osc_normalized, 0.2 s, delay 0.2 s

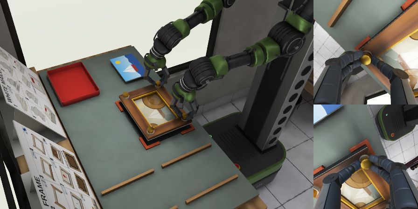R 622 -67 960, -15 6 -99, -91 39 16, 16, tips 0 -18 145, 12 15 146, -12 15 146. L 621 149 961, -11 11 -99, 68 -72 -15, 16, tips 0 18 145, 12 -14 146, -12 -16 146. Base. Camera 1179 836 1886, -37 -60 -71, -87 48 5

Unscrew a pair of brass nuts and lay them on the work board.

[0.002, 0.003, 0.002, -0.006, -0.005, 0.014, 0.98, 0.000, 0.000, 0.000, 0.000, 0.000, 0.000, 0.000, 0.000, 0.000, 0.000, 0.000, 0.000, -0.001, -0.001, 0.011, 0.98, 0.000, 0.000, 0.000, 0.000, 0.000, 0.000, 0.000, 0.000, 0.000, 0.000, 0.000, 0.000]
